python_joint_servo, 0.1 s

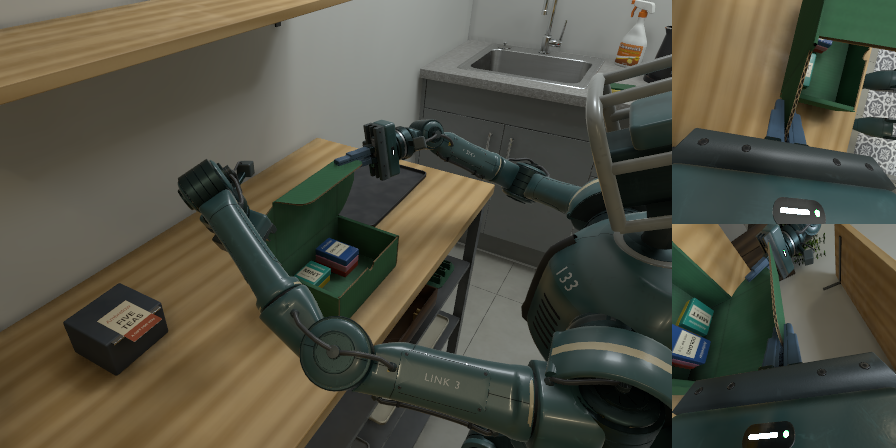R joints 61 50 -40 104 -78 38 -101, 557 -118 1110, 53 84 -8, 20 -3 98, 2. L joints 90 15 -51 45 -91 104 -61, 607 105 1029, -2 -50 -87, -100 6 -1, 3. Torso joints 294. Base. Camera 160 676 1558, 38 -74 -55, -89 -46 0
right.servo_j([1.064, 0.868, -0.691, 1.821, -1.368, 0.658, -1.755])
right.gripper.move(0.002)
left.servo_j([1.573, 0.269, -0.885, 0.788, -1.591, 1.809, -1.064])
left.gripper.move(0.003)
torso.move(0.294)
base.move(0.000, 0.000, 0.000)

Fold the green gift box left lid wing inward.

right.servo_j([0.960, 0.850, -0.627, 1.834, -1.328, 0.594, -1.986])
right.gripper.move(0.004)
left.servo_j([1.579, 0.261, -0.887, 0.765, -1.590, 1.818, -1.065])
left.gripper.move(0.004)
